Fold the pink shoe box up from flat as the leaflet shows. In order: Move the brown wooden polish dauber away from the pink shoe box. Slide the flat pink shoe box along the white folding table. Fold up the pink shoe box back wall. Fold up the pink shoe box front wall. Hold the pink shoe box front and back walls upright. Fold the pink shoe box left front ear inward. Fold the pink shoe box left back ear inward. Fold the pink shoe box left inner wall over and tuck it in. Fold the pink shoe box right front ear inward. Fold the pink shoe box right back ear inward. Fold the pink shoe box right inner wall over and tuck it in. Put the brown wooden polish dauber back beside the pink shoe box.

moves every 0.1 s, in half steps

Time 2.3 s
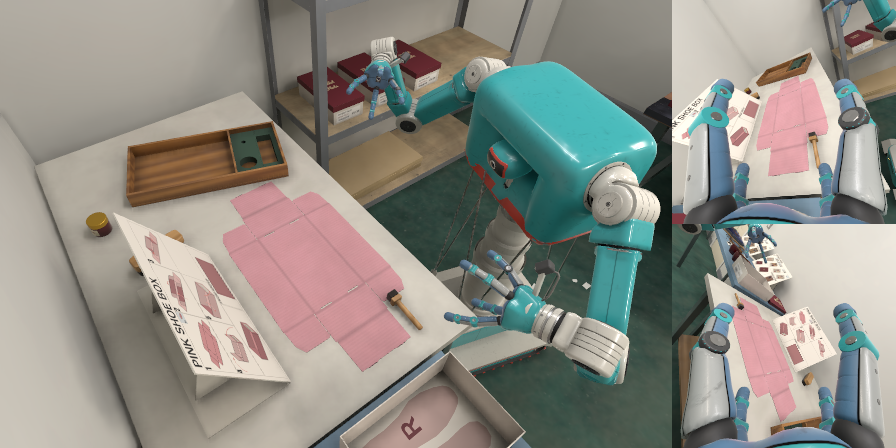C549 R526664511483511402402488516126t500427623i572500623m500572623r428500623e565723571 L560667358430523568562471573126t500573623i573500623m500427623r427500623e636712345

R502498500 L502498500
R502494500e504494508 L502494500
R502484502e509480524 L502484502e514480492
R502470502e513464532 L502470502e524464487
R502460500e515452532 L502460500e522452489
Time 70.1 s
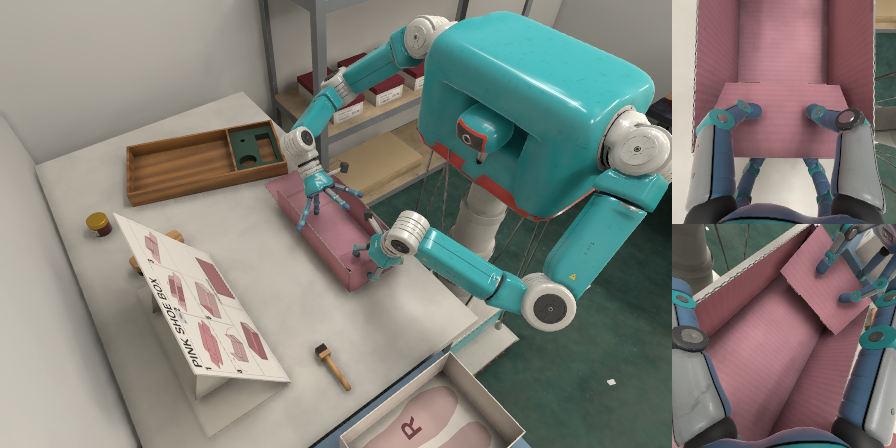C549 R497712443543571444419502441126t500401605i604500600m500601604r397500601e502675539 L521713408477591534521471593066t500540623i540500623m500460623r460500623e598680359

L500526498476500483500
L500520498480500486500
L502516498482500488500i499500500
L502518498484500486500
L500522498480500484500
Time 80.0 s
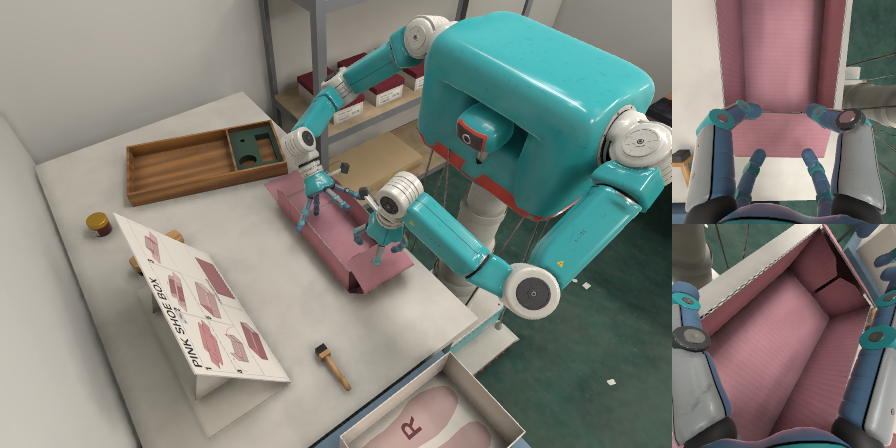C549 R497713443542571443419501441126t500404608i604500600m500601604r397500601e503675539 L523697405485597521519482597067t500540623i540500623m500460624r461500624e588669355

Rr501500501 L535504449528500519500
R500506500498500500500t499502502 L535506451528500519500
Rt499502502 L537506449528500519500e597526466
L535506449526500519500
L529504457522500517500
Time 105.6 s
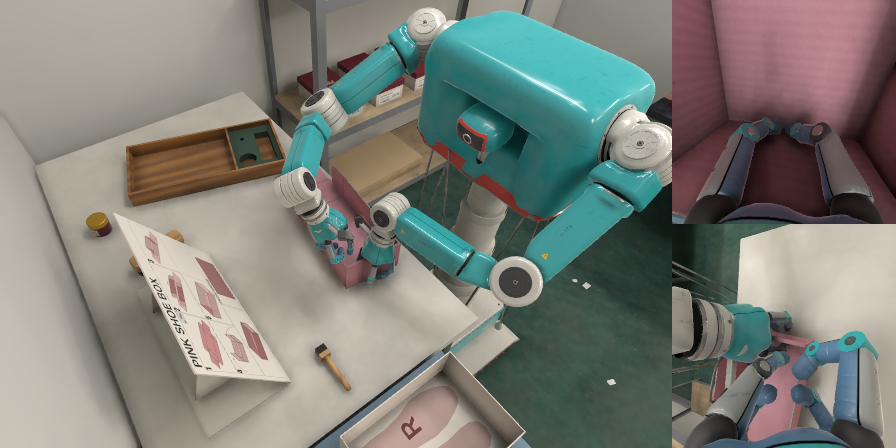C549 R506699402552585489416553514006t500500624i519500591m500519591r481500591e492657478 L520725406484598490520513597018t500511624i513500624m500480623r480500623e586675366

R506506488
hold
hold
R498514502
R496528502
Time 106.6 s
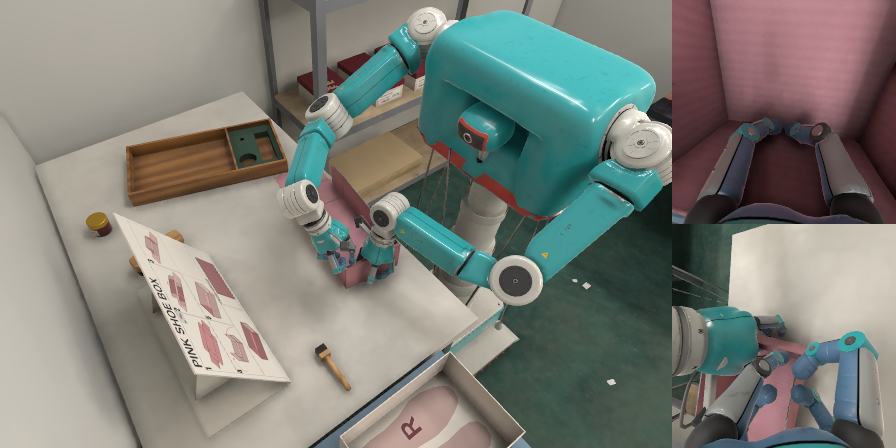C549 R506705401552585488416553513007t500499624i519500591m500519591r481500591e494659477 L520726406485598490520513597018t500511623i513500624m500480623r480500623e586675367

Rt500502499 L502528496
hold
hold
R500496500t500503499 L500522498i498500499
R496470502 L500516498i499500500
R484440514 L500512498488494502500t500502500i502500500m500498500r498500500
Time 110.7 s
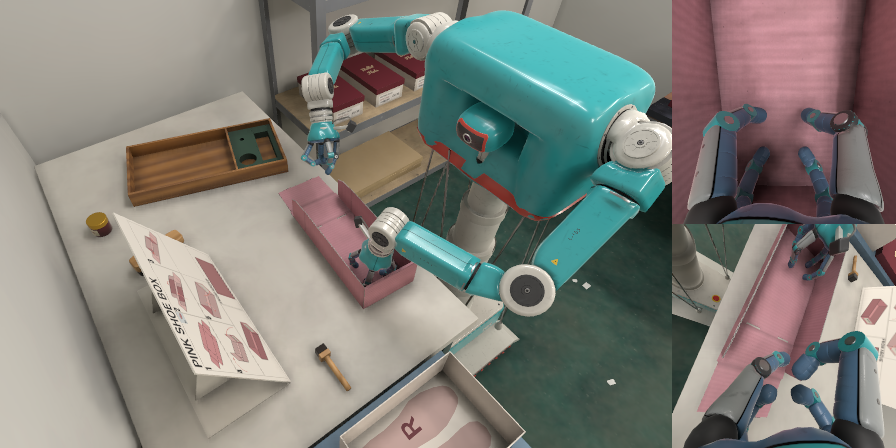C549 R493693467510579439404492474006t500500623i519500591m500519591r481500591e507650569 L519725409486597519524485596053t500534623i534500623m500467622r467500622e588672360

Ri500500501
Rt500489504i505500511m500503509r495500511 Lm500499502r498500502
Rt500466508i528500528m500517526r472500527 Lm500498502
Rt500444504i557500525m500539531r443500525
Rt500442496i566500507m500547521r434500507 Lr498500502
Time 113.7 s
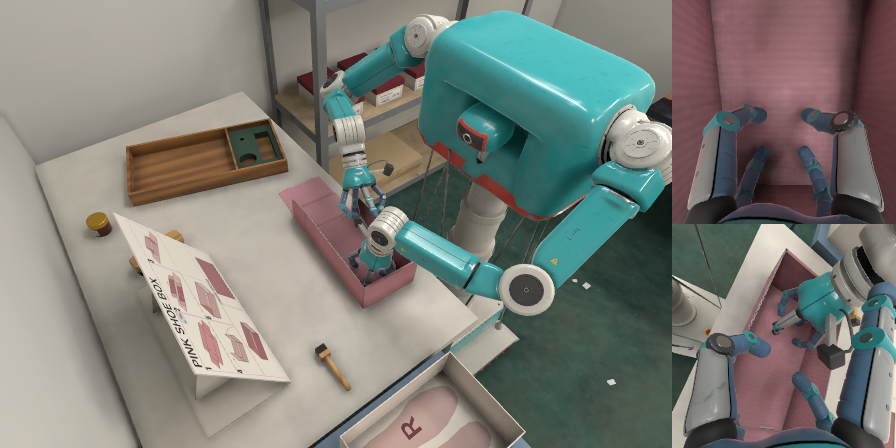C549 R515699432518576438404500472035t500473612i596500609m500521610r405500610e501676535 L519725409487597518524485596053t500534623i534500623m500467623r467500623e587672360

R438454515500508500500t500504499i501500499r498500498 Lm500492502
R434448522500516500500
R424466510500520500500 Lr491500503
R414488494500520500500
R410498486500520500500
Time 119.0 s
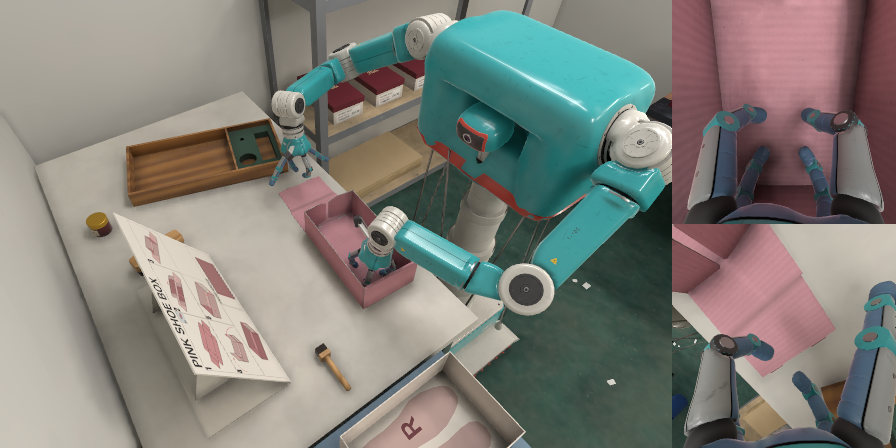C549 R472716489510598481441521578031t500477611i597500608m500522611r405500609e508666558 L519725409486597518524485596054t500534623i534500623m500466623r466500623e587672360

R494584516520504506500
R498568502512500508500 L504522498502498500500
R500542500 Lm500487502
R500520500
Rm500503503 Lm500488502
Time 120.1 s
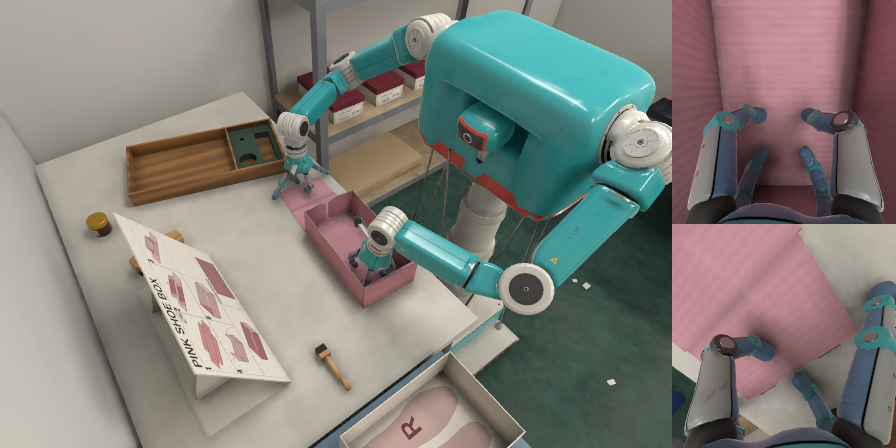C549 R473729488505599491441510580031t500478611i597500608m500523610r405500609e508671553 L519725409486597518524485596056t500534623i534500623m500464623r466500623e587672360

R510494486480500482500m500504505
R506488492474500481500m500500504 Lm500491503
R506478492476500483500m500497503
R508468490484500488500m500495500
R508460486t500500499m500491497 Lm500492502
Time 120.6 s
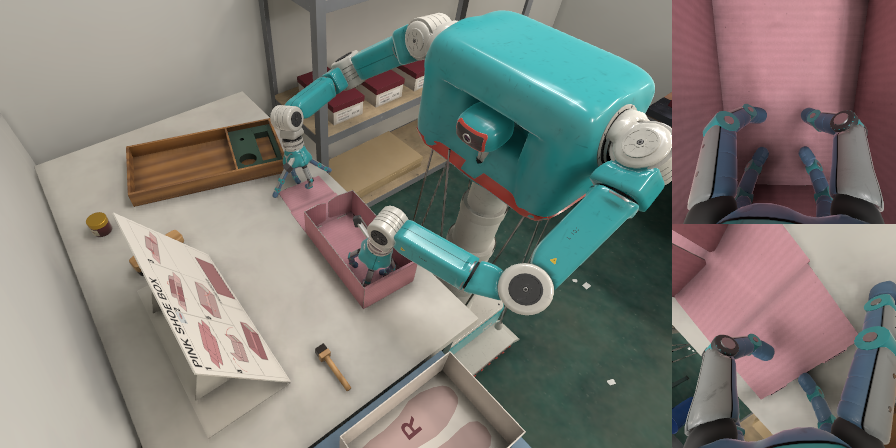C549 R474724486518595474444531577042t500478612i597500608m500533617r405500609e510671556 L519725409486597518523486596055t500534623i534500623m500465623r466500623e587672360

R512456480500498500500m500487495
R515454474504498502500m500484494
R519456466504498502500m500482492
R519466468502498502500m500480491 Lm500493502
R498498502m500479490
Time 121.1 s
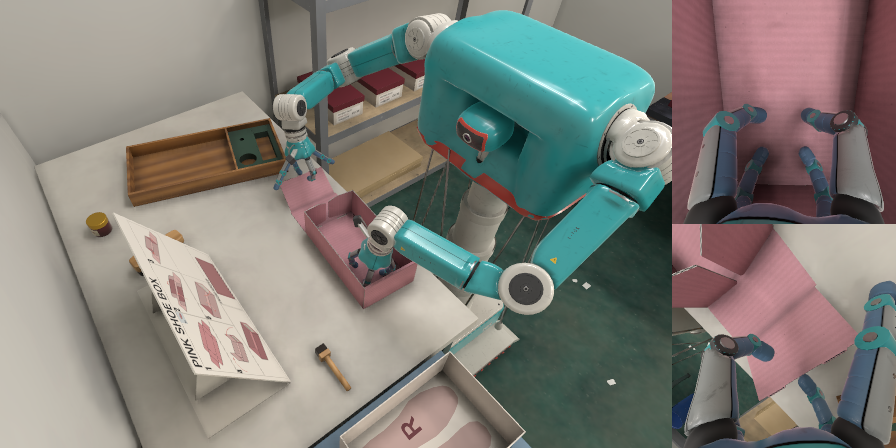C549 R477713482514597479443526578038t500478611i597500608m500529612r405500609e506668555 L519725409486597518523486596055t500534623i534500623m500465623r466500623e587672360

R475530541m500482493 Lr485500502
R471554549494500494500
R477564535492500494500m500502502 Lm500494502
R490556514494500496500m500508504
R502538496496500498500m500509504
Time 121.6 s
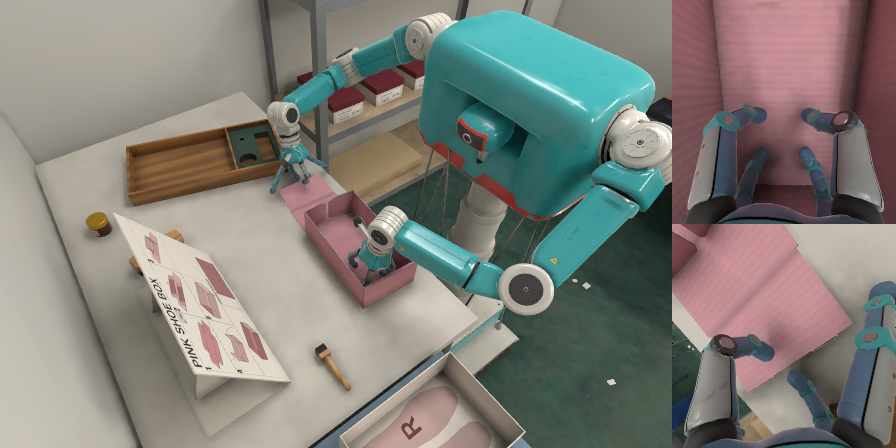C549 R472726491518595474444532577025t500478611i597500608m500516608r404500609e510670557 L519725409486597518523486596055t500534623i534500623m500465623r466500623e587672360

R513518476m500506503
R521500461m500504502 Lm500495502
R523484461502500500500m500503502
R517462470502500500500m500502502
R517446470502500502500r499500499
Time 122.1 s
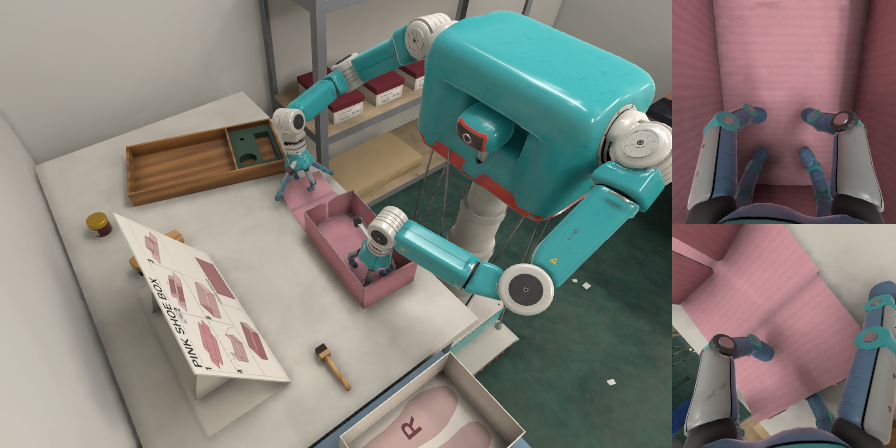C549 R476724483518595475444531577032t500478611i597500608m500523611r404500609e510672554 L519725409486597518523486596055t500534623i534500623m500465623r466500623e587672360

R521442465504500502500m500500499 Lm500496502
R525444457504500502500m500499499
R529448449504500502500
R531452445e473498465 Lr486500502
R533456443 Lm500497502
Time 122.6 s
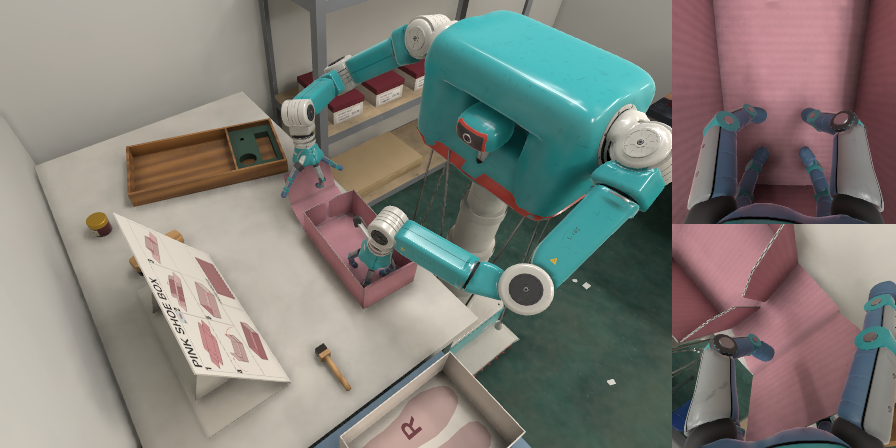C549 R484710471515596478443527578033t500478611i597500608m500524611r405500609e504671548 L519725409486597518523486596055t500534623i534500623m500465623r466500623e587672360

R535462441498500498500m500498499
R535466439496500496500
R536472435
R540480433496498496500m500498500 Lm500498502
R542488429
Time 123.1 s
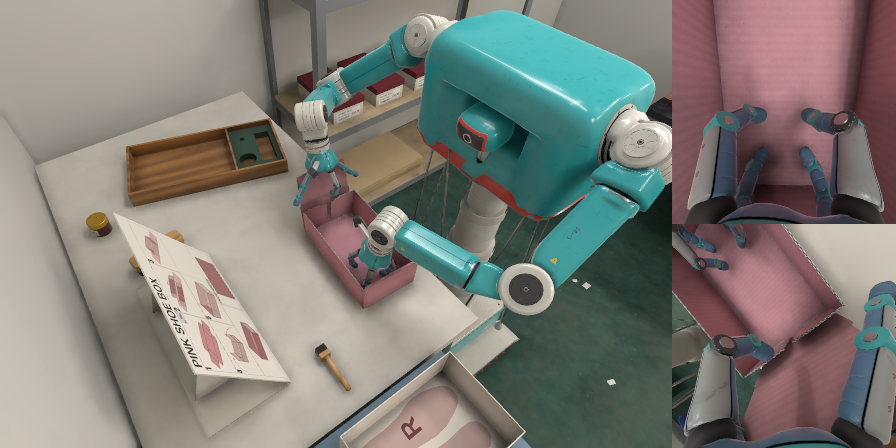C549 R494701454518595475444530577032t500478611i597500608m500523611r405500609e499674533 L519725409486597518523486596055t500534623i534500623m500465623r466500623e587672360

R540488429496500498500r498500498
R529466449498500500500m500494499
R517440472502498502500m500484496e467470463
R506420488506498504500m500480494e445436475 Lm500499502
R500420498508498506500m500480492r497500497e443424479 Lr487500503
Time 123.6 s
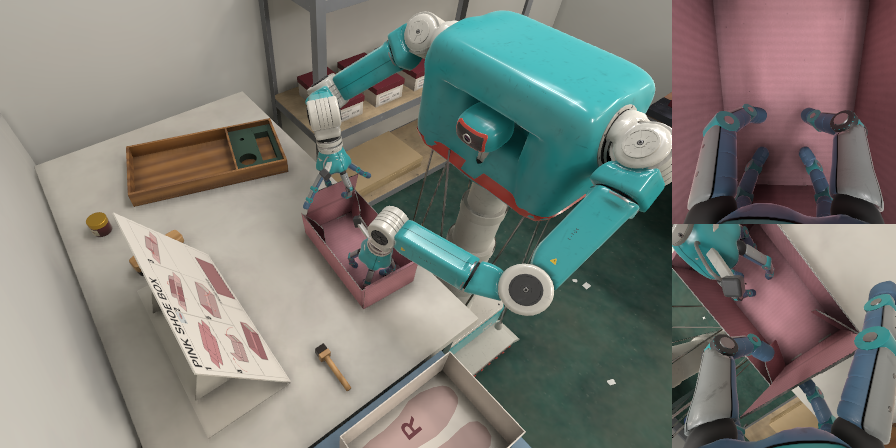C549 R500689444515596478443527578034t500478611i597500608m500525612r405500610e491668521 L519725409486597518523486596055t500534623i534500623m500465623r466500623e587672360

R498450502m500494497e466446491 Lm500499501
R498482500502500500500m500502501r498500498e490482498
Rm500505502 Lm500500501
R498500500m500504502
hold
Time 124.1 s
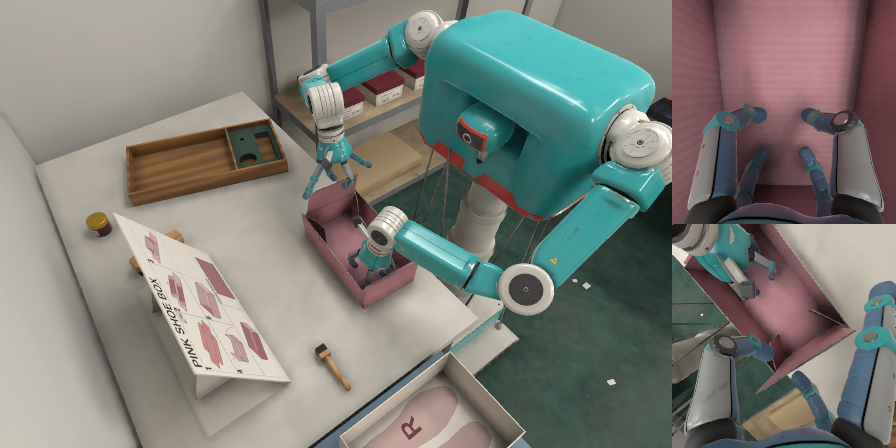C549 R500683444514597480443524578030t500478611i597500608m500521611r405500610e487662519 L519725409486597518523486596055t500534623i534500623m500465623r466500623e587672360

hold
R494496506514502510500t500492501m500509500e482468490
R490494512526504517500t500491501m500510501e466436481 Lm500501501
R488494514530504519500m500508501e465426475
R488496516531504521500e471430469
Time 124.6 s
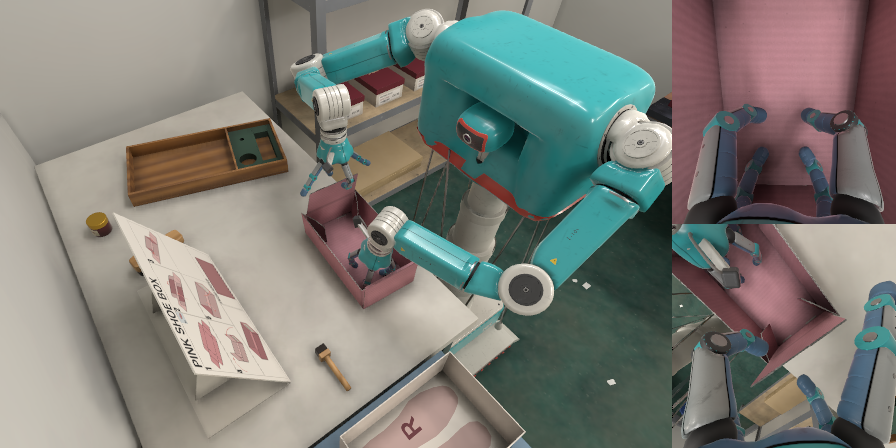C549 R499683446503600496443505582047t500470612i597500608m500530612r405500610e482651516 L519725409486597518523486596055t500534623i534500623m500465623r466500623e587672360

R486498516531504521500e477434465
R488506516530504519500e483440464 Lm500502501
R488536516520502512500e490454484
R488566516508502504500e496484508 Lr488500502
R488580516e504520518
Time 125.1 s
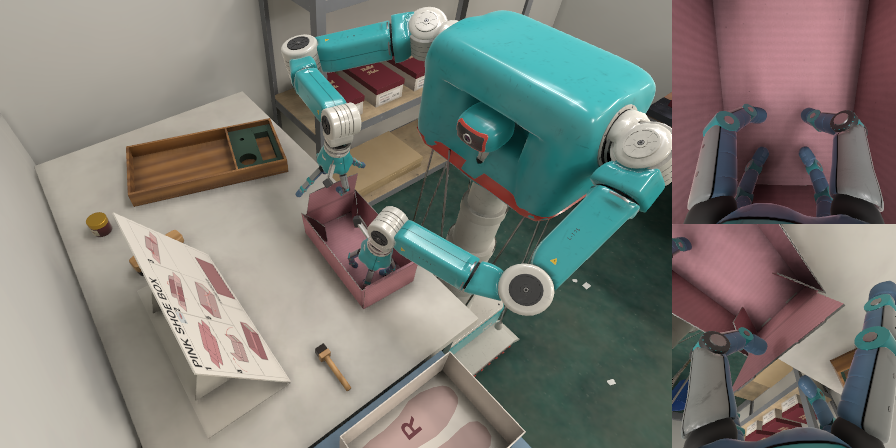C549 R495690452489598517447480582050t500469612i597500608m500532612r405500610e478638511 L519725409486597518523486596055t500534623i534500623m500465623r466500623e587672360

R488578516498500500500
R487550522492498496500e509530546 Lm500503501
R481516530484500490500e508508572
R479504533476500485500e512496586 Lr488500503
R479502533472500483500
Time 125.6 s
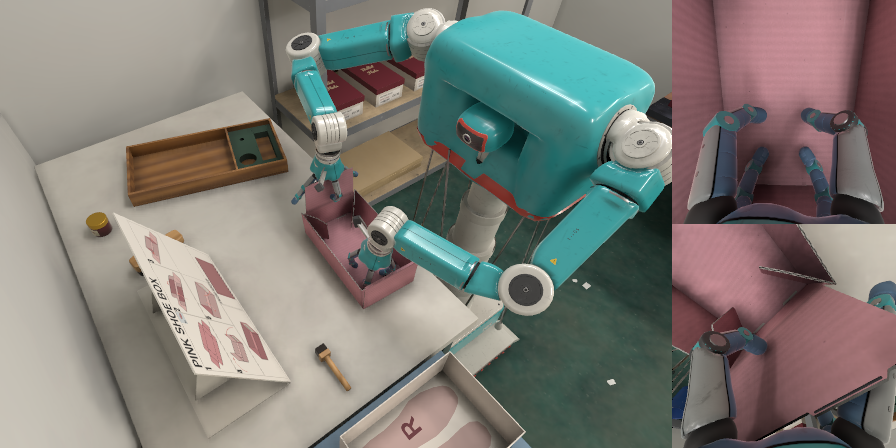C549 R491702458496600506445493584050t500468612i597500608m500532612r405500610e480642525 L519725409486597518523486596055t500534623i534500623m500465623r466500623e587672360

R479502533470500483500
R481498532470500481500 Lm500504501
R479486535470500481500
R475472537468500481500
R471458543470500481500
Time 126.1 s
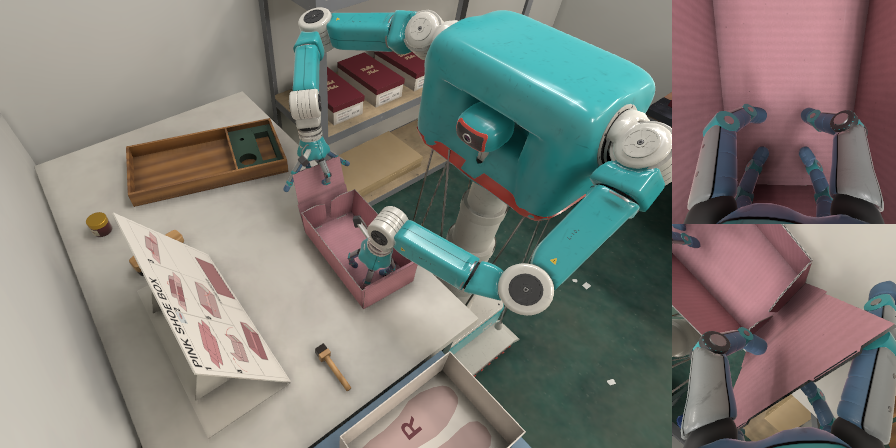C549 R486699467514596477447527580050t500469612i597500608m500532612r405500610e488635550 L519725409486597518523486596055t500534623i534500623m500466623r466500623e587672360

R467450551474500483500 Lm500504500r489500503
R463452555476500485500
R465458553478500487500
R479474533486500492500
R492492510
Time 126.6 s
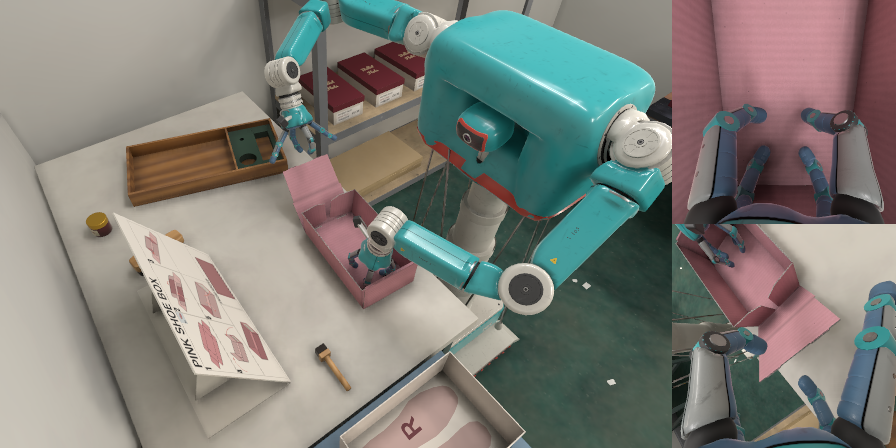C549 R478688480525587457452550572050t500469612i597500608m500532612r405500610e497623564 L519725409487597518523485596052t500534623i534500623m500468623r466500623e587672360

R498498500
Lm500501500
hold
Lm500500501r488500503
R512500480504502502500
R531498449514506506500 Lm500499501
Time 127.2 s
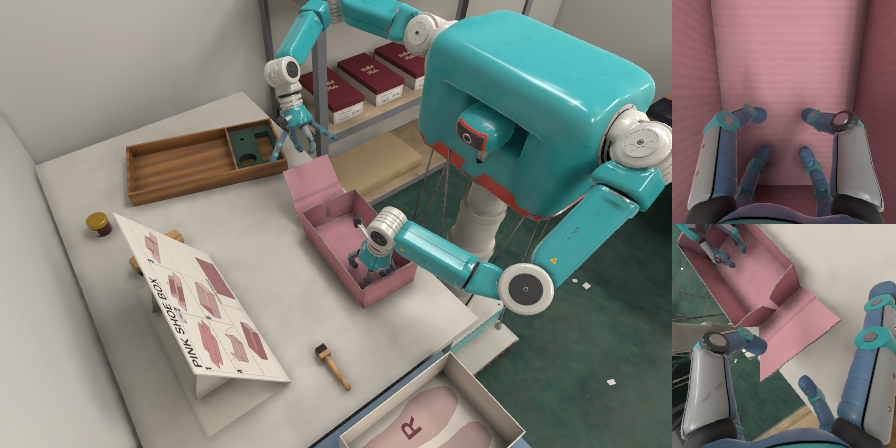C549 R479688478525587458452549573050t500469612i597500608m500532612r405500610e496623563 L519725409487597518523485596052t500534623i534500623m500468623r466500623e587672360

R544506429518506508500
R546522423516502508500 Lm500498500
R544534427514500508500
R542540429514500508500 Lm500497501
R537544439512500508500 Lm500497501
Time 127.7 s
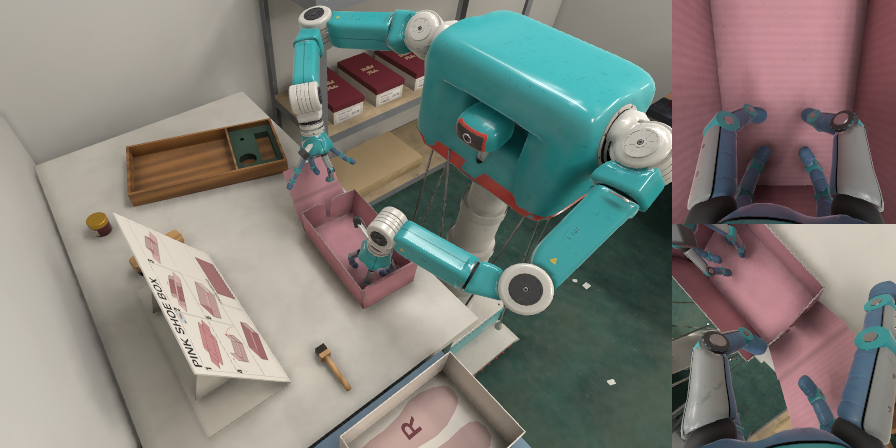C549 R491695459517594472451533581050t500469612i597500608m500532612r405500610e486637546 L519725409487597518524485596052t500534623i534500623m500468623r466500623e587672360

R527550455508500506500
R517556472506500504500 Lm500496501
R510560484506500504500 Lr487500503
R506546492e502522482
R502520498 Lm500495501
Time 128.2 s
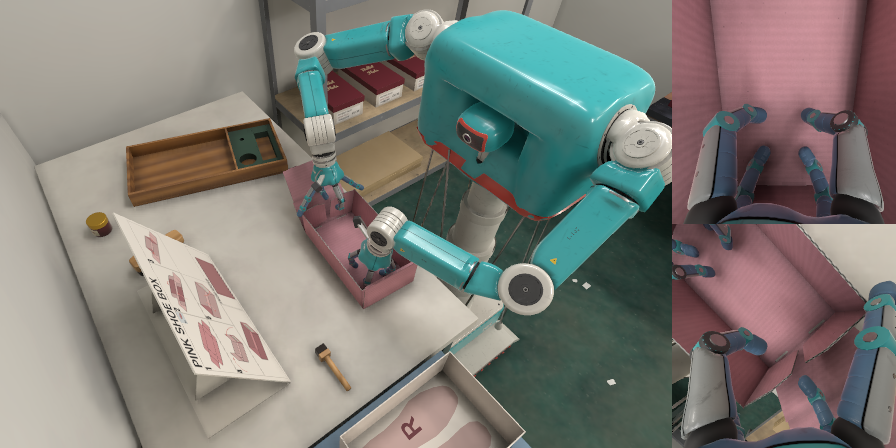C549 R496710452513597478450526583050t500469612i597500608m500532612r405500610e484648535 L519725409487597518524485596052t500534623i534500623m500468623r466500623e587672360

hold
Lm500494501
hold
Ri496500503r503500503 Lr487500504
Ri485500511r505500504 Lm500493502
Ri484500511r505500504
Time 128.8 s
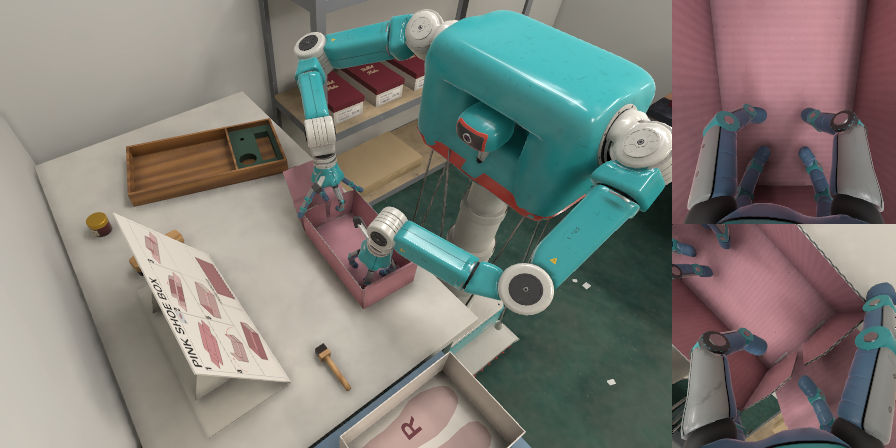C549 R496710452513597477450526582049t500469612i594500610m500532612r408500612e484648535 L519725409487597519524485596052t500534623i534500623m500468623r466500623e587672360

Ri484500511r502500501
Ri483500510r498500498 Lm500492502
Ri483500509
Ri483500509 Lr486500504
R502504500502500498500i484500508r498500498
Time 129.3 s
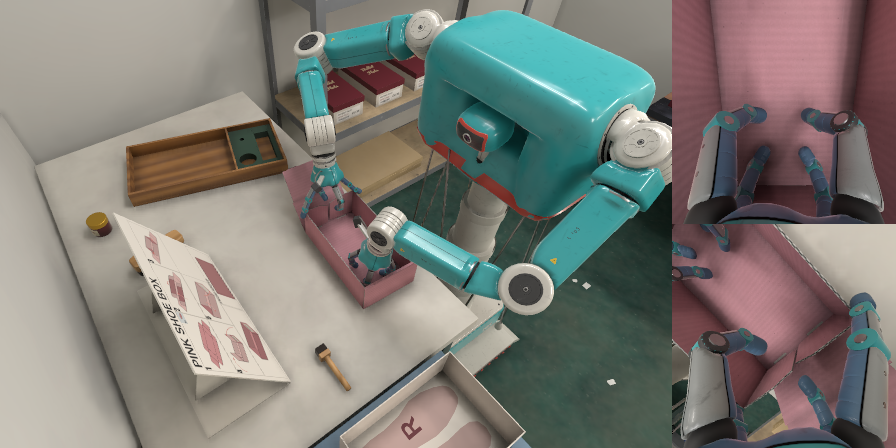C549 R495710451512597477450526582049t500469612i585500617m500532612r411500614e484647535 L519725409487597518524485596052t500534623i534500623m500468623r466500623e587672360

Rr499500499 Lm500491502
Ri486500507
R506504502
Lm500491501
Lr486500503
R504486502i496500502r501500501 Lm500490502
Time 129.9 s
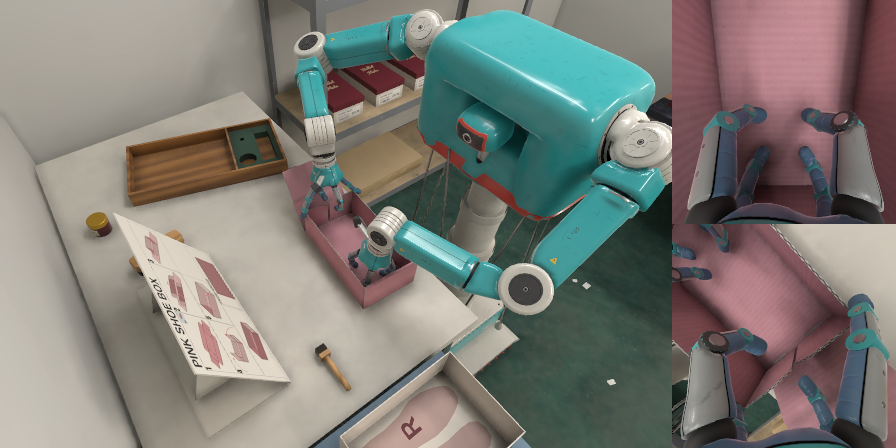C549 R495709451512597477450526583049t500469612i584500618m500532612r411500615e484647535 L519725409487597518524485596054t500534623i534500623m500467623r466500623e587672360

R504452504i500500501r499500500
R498432508498492500500i501500500 Lr486500503
R488442518494480504500i505500497r496500497
R481458526490472504500i504500497r495500496
R479472529488468504500i506500496r493500495
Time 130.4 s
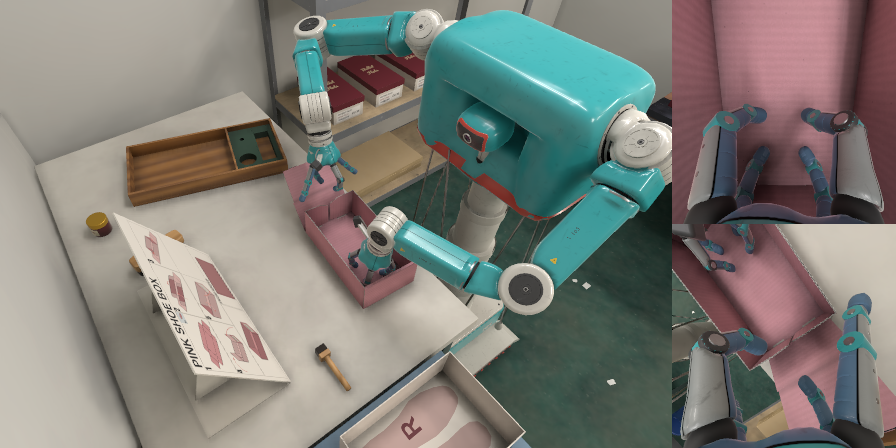C549 R493696456514596474437528572049t500469612i585500617m500532612r409500614e484639540 L519725409487597518524485596054t500534623i534500623m500467623r466500623e587672360

R479480529488468506500i511500491r496500497
R479482529488468506500r496500496
R481482530490468506500r497500497 Lm500490502
R479482529490468506500
R479482529488468506500
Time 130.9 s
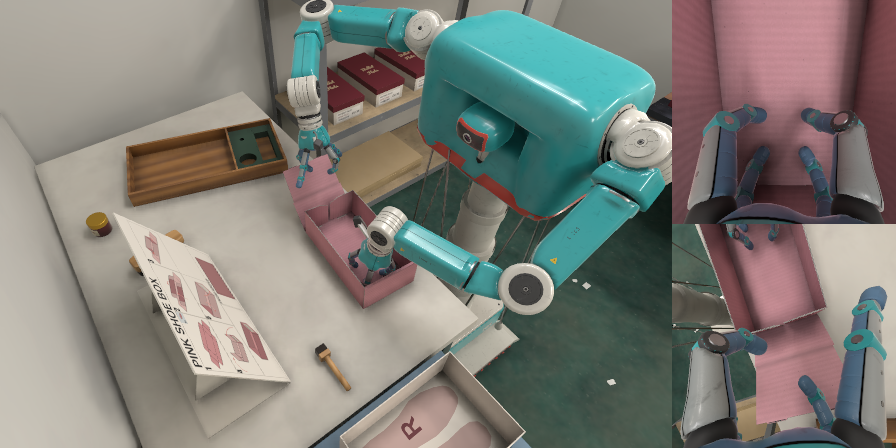C549 R488691464517594469416530545049t500469612i592500612m500532612r405500609e487632550 L519725409487597518524485596054t500534623i534500623m500467623r466500623e587672360

R479482529488470506500
R481482530488468506500i502500498
R481482528488468506500
R485486522492476504500 Lr485500503
R490492510496488502500i502500498
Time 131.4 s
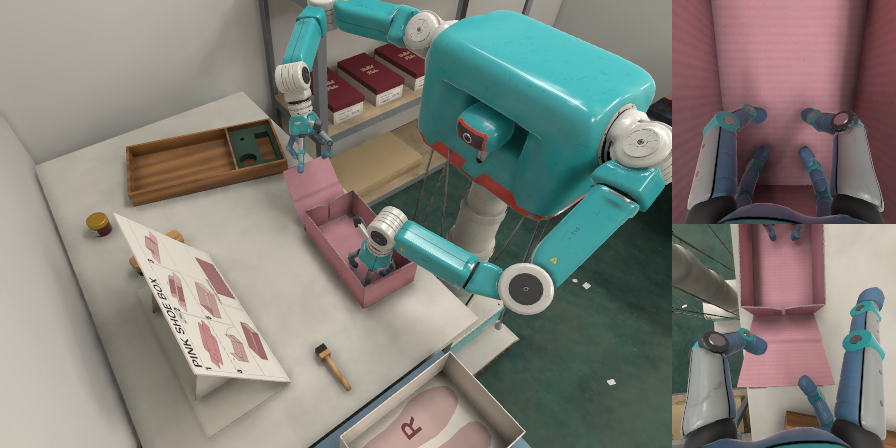C549 R483686471521591465406529519049t500469612i591500613m500532612r404500609e492625558 L519725409487597518524485596054t500534623i534500623m500467623r466500623e587672360

Lm500489502
hold
Ri504500497
Rt500498502i503500498m500502502r501500501
Rt500489508i498500501m500511508r506500505
Rt500479511i489500507m500525511r514500510
